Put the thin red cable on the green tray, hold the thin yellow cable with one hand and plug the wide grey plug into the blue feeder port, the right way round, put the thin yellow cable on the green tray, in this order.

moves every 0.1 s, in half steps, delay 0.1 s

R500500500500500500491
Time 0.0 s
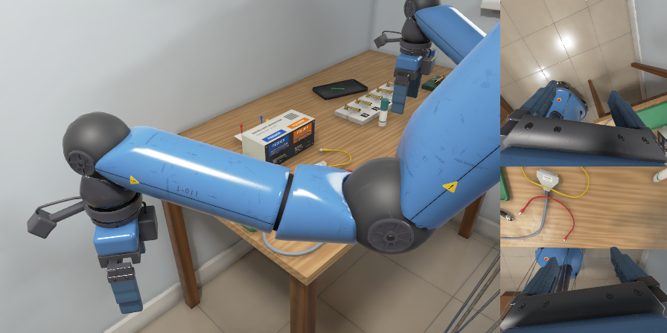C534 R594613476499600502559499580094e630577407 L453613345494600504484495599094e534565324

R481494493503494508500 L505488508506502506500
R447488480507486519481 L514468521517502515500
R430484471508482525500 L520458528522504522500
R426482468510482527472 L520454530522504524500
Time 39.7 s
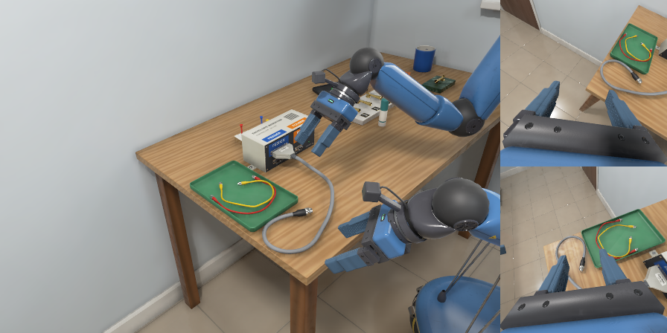C534 R529624448439571465451500587056e633624476 L535636378432567531542499591084e646631371

hold
hold
hold
hold
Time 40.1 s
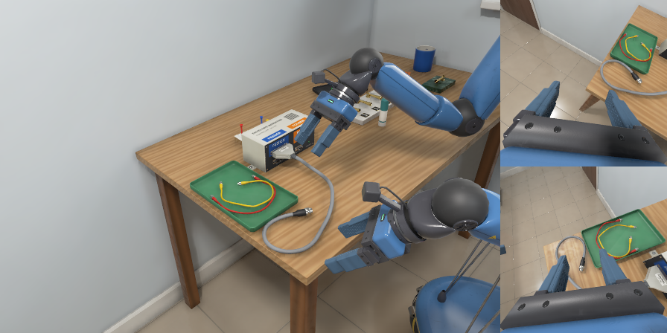C534 R529624448439571465451500587056e633624476 L534636379432567531542499591084e646631371

hold
hold
hold
hold
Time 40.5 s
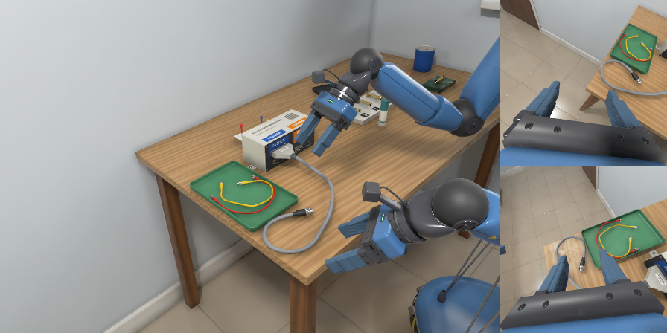C534 R529624448439571465451500587056e633624476 L534636378432567531542499591084e646631371

hold
hold
hold
hold
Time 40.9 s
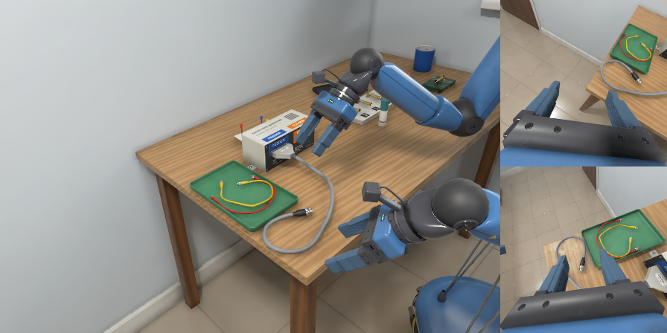C534 R529624448439571465451500587056e633624476 L534636378432567531542499591084e646631371

hold
hold
hold
hold
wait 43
done
